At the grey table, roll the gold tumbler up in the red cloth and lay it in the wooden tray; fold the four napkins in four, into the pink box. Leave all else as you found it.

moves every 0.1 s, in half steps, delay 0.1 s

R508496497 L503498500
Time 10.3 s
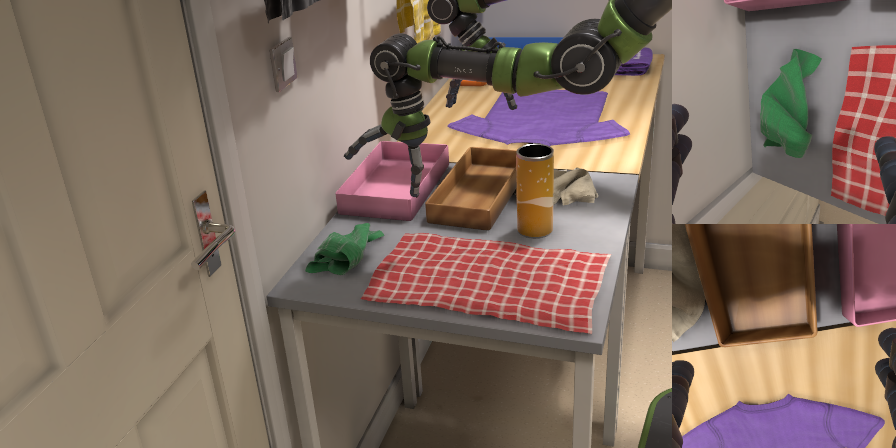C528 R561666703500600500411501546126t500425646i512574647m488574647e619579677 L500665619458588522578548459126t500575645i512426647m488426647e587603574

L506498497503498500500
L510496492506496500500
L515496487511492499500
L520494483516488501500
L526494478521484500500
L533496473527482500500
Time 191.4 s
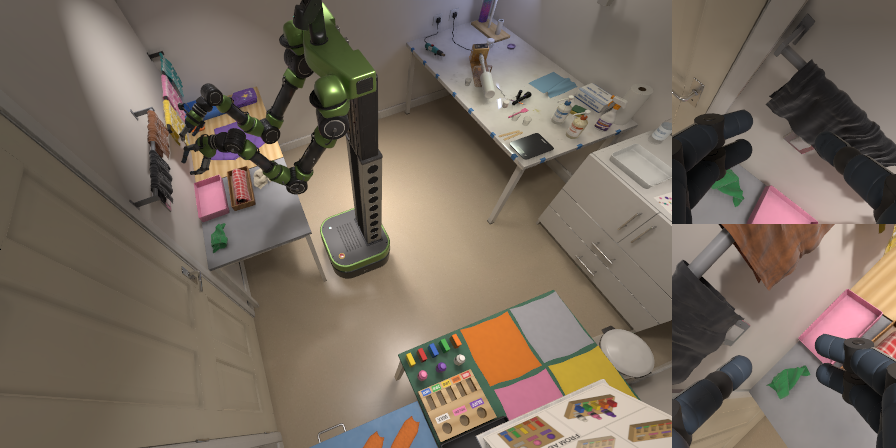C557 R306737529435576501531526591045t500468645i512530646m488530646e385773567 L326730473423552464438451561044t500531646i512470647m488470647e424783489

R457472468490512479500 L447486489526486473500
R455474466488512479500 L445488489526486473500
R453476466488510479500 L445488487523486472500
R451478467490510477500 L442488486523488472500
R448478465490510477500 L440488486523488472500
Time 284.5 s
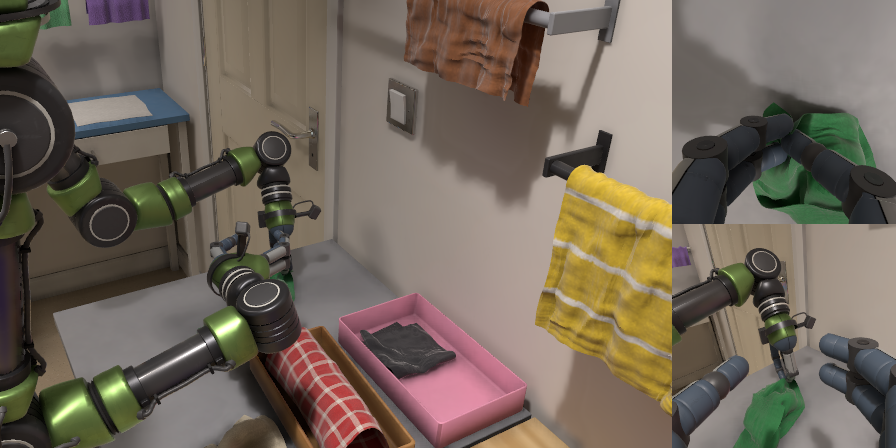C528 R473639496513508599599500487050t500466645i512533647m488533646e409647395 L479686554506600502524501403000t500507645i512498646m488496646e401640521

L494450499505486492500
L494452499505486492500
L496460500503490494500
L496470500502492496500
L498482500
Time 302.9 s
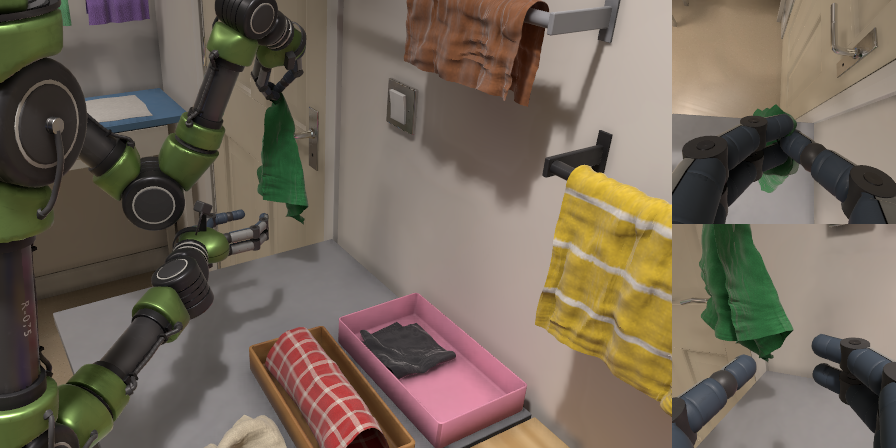C528 R466644522559499581581500441039t500471646i512528647m488528646e418646386 L476596565485582555588485546000t500506645i512498646m488497646e426627515

R511504493515500489500 L522494506
R512504495517500488500 L526494506
R516502499517502486500 L528492505
R520500504517502486500 L530492505
R525500512517504486500 L530494501
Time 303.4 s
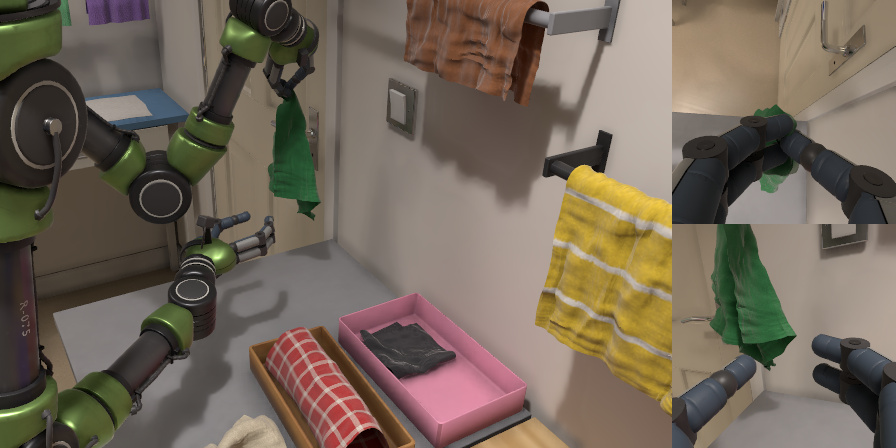C528 R469644522558485580581500441039t500471646i512528647m488528646e417647387 L481595566485582555587485546000t500506645i512498646m488497646e429624515

R530498519517506488500 L530494499
R534496525515508489500 L529496493
R533492531513508491500 L525496488
R531490535511506493500 L524496482
R529490537507506493500 L522496480
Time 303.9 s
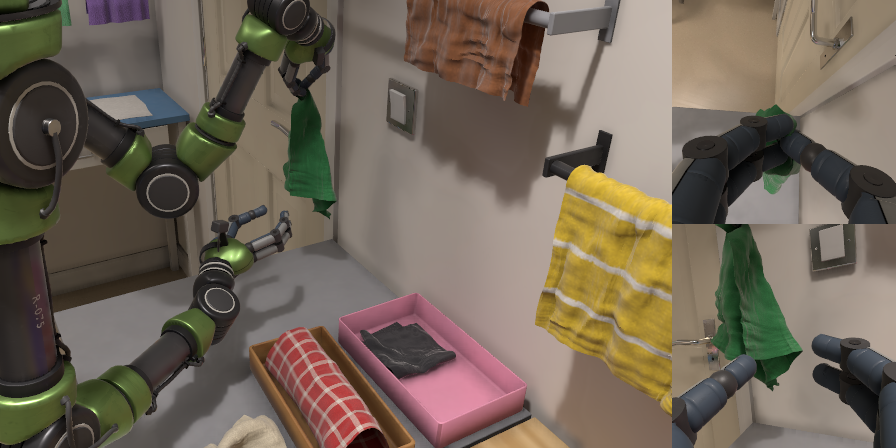C528 R477643527560471575578500437039t500471646i512528647m488528646e421648395 L488594565485582555587485546000t500506645i512498646m488497646e433621515

R527490535505506494500 L520496478
R523490532502506496500 L516498477
R520490528502506498500 L514498481
R516492526 L510498483
R512492521500504500500 L507498485
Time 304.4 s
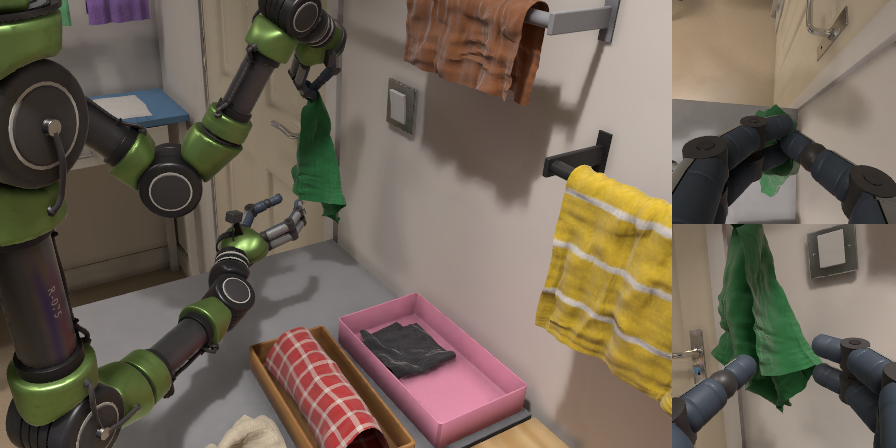C528 R482641534562466571575500434039t500471646i512528647m488528646e425648405 L493594561485582555587485546000t500506645i512498646m488497646e435620512

R510494517500504500500 L505498486
R507496513 L505498490
R505496509 L503498492
hold
hold
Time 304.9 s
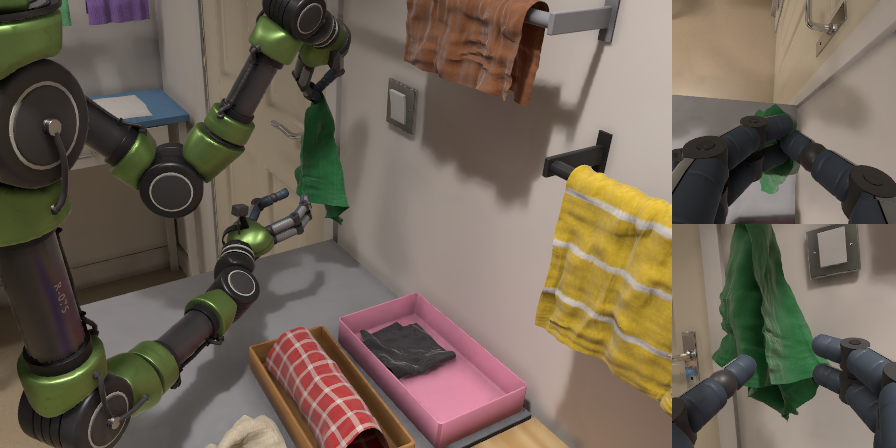C528 R485640538563466569574500433039t500471646i512528647m488528646e427648409 L494594559485582555588485546000t500506645i512498646m488497646e436619511

hold
hold
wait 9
R500498502
R502498504
R503498508
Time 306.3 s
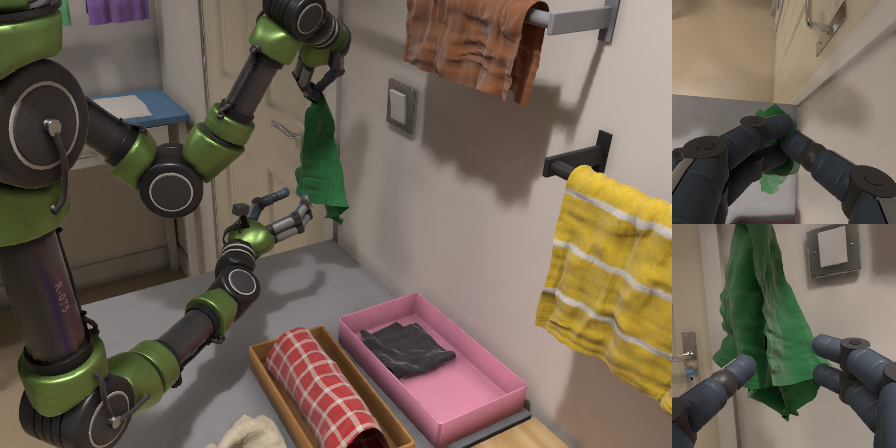C528 R485640538563466569574500433039t500471646i512528647m488528646e427648409 L494594559485582555588485546000t500506645i512498646m488497646e436619511

R507500513
R511500515
R514500517
R517498516
R519498514
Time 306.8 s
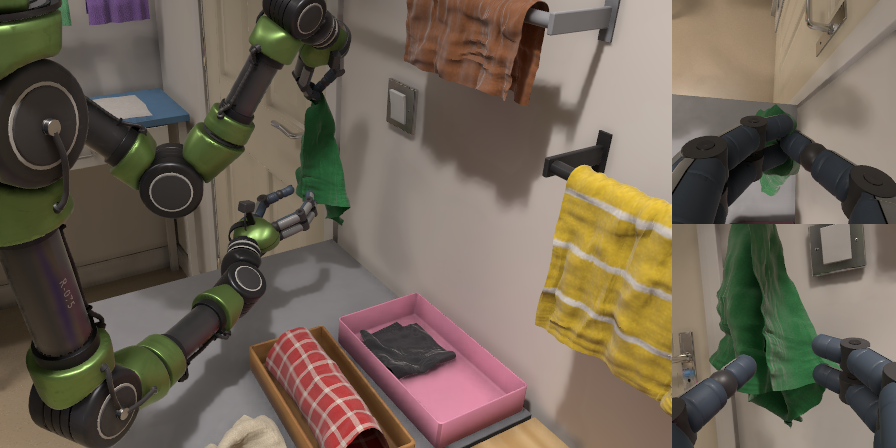C528 R487640541563466569574500433039t500471646i512528647m488528646e428648412 L494594559485582555588485546000t500506645i512498646m488497646e436619511

R521498512
R521498512
R519500510
R518498506
R514498503
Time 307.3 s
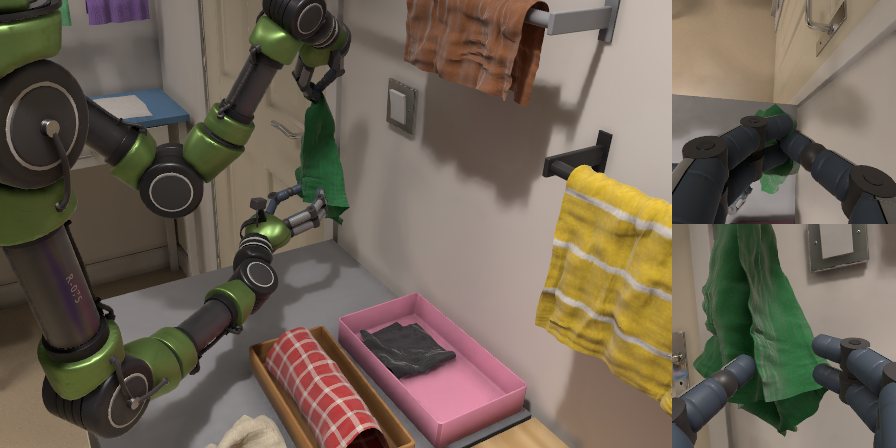C528 R492640544563466569574500433039t500471646i512528647m488528646e431647417 L494594559485582555588485546000t500506645i512498646m488497646e436619511

R510498503
hold
hold
hold
Rt500505500i500496500m500496500
Ri500495500m500495500
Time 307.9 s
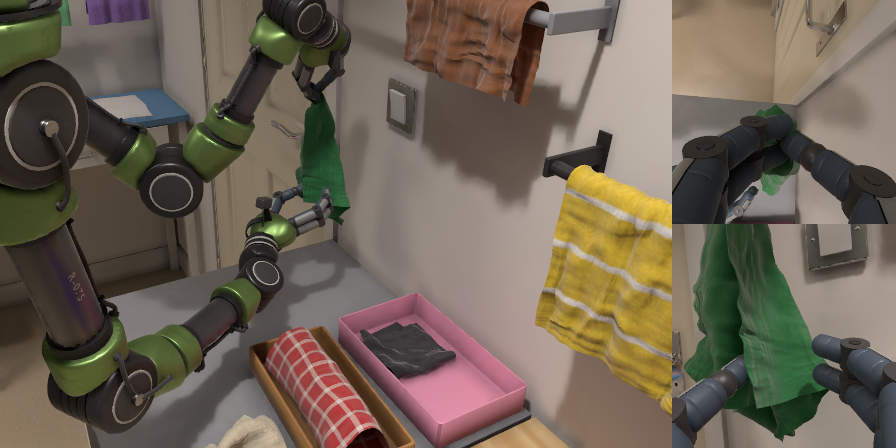C528 R494640545563466569574500433039t500471646i512528647m488528646e432647418 L494594559485582555588485546000t500506645i512498646m488497646e436619511

Rt500506500i500495500
Rt500506500i500495500m500495500
Rt500506500i500495500m500495500
Rt500506500i500495500m500495500
Rt500506500i500495500m500495500
